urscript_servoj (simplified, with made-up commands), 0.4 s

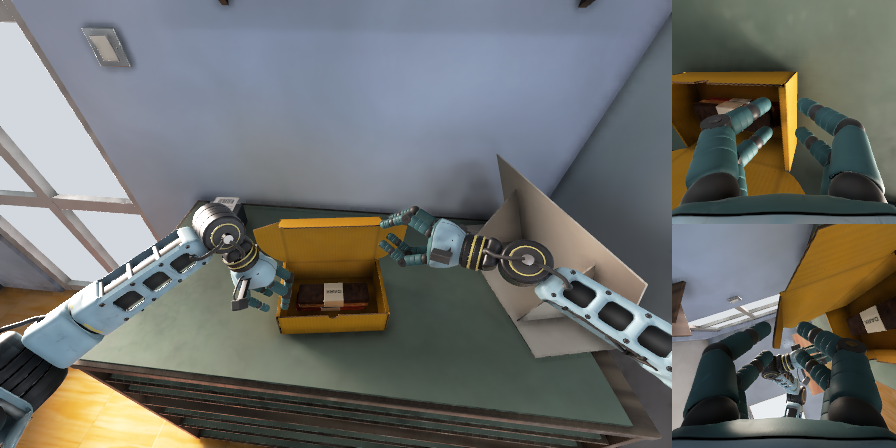R joints 29 63 -40 116 -64 22 -38, 521 -108 1054, 52 83 -18, -31 -2 -95, 25, tips 19 -21 131, 19 20 131, -19 21 131, -19 -21 132. L joints 47 42 -51 105 -109 91 139, 462 131 911, 2 -27 -96, 2 96 -27, 26, tips 19 21 131, 19 -21 131, -19 -21 131, -19 21 131. Torso joints 715. Base. Head 0 42. Camera 137 -1 1422, 74 0 -67, 0 -100 0
right: servoj([0.5017, 1.0960, -0.6983, 2.0271, -1.1149, 0.3799, -0.6551])
right: rq_move(198)
right: set_thumb([0.019, -0.021, 0.131])
right: set_index([0.019, 0.020, 0.131])
right: set_middle([-0.019, 0.021, 0.131])
right: set_ring([-0.019, -0.021, 0.132])
left: servoj([0.8183, 0.7286, -0.8963, 1.8385, -1.9088, 1.5814, 2.4334])
left: rq_move(195)
left: set_thumb([0.019, 0.021, 0.131])
left: set_index([0.019, -0.021, 0.131])
left: set_middle([-0.019, -0.021, 0.131])
left: set_ring([-0.019, 0.021, 0.131])
set_torso([0.715])
set_base([0.000, 0.000, 0.0000])
set_head([0.0018, 0.7335])

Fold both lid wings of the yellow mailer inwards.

right: servoj([0.8658, 1.0763, -0.8586, 1.8141, -1.2038, 0.8323, -0.1344])
right: set_index([0.019, 0.021, 0.131])
right: set_ring([-0.019, -0.021, 0.131])
left: servoj([0.9289, 0.8369, -0.7697, 1.7821, -1.6770, 1.6343, 1.7195])
left: set_ring([-0.019, 0.021, 0.132])
set_base([0.000, 0.000, 0.0002])
set_head([0.0043, 0.7336])
